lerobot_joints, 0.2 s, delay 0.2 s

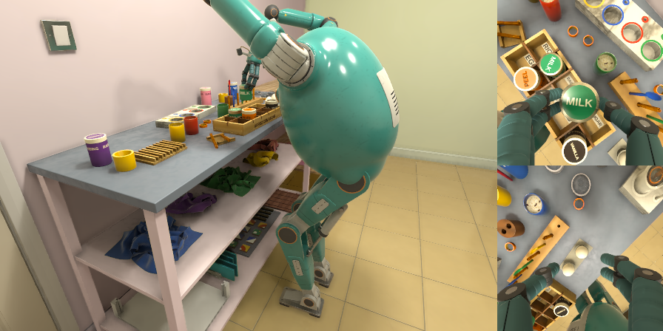R joints 142 108 -94 120 -65 102 0, 373 -364 1044, 0 -1 -100, -74 -67 1, 60, tips 0 -39 145, 12 38 146, -12 38 147. L joints 152 29 -94 110 -65 85 63, 349 -37 989, 23 26 -94, 75 -66 0, 48, tips 0 33 145, 12 -32 147, -12 -33 147. Torso joints 400. Base. Camera -236 1030 1167, 44 -80 -41, -88 -47 -3
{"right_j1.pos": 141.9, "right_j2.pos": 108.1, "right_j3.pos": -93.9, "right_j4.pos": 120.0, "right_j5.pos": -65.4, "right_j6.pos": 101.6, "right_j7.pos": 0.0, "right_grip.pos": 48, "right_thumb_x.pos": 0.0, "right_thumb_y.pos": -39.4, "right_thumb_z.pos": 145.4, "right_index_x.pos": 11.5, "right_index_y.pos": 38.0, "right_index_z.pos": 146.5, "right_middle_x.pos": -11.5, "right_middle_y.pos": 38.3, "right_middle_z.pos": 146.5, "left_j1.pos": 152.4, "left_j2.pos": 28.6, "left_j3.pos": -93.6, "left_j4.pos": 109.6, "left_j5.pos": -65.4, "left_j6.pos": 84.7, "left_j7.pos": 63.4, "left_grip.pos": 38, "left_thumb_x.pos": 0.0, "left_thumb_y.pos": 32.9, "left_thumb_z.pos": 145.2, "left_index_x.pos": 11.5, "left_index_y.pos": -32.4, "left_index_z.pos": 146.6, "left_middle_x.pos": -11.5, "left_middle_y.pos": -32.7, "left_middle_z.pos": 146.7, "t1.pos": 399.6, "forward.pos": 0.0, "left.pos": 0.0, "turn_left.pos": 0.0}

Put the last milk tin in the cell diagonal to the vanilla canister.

{"right_j1.pos": 142.0, "right_j2.pos": 108.1, "right_j3.pos": -93.8, "right_j4.pos": 120.0, "right_j5.pos": -65.3, "right_j6.pos": 101.7, "right_j7.pos": 0.0, "right_grip.pos": 48, "right_thumb_x.pos": 0.0, "right_thumb_y.pos": -39.6, "right_thumb_z.pos": 145.4, "right_index_x.pos": 11.5, "right_index_y.pos": 38.1, "right_index_z.pos": 146.5, "right_middle_x.pos": -11.5, "right_middle_y.pos": 39.0, "right_middle_z.pos": 146.5, "left_j1.pos": 150.7, "left_j2.pos": 22.3, "left_j3.pos": -94.1, "left_j4.pos": 107.9, "left_j5.pos": -67.5, "left_j6.pos": 82.4, "left_j7.pos": 67.6, "left_grip.pos": 27, "left_thumb_x.pos": 0.0, "left_thumb_y.pos": 16.1, "left_thumb_z.pos": 141.1, "left_index_x.pos": 11.5, "left_index_y.pos": -19.8, "left_index_z.pos": 144.3, "left_middle_x.pos": -11.5, "left_middle_y.pos": -19.0, "left_middle_z.pos": 144.1, "t1.pos": 399.1, "forward.pos": -0.2, "left.pos": -0.1, "turn_left.pos": 0.0}
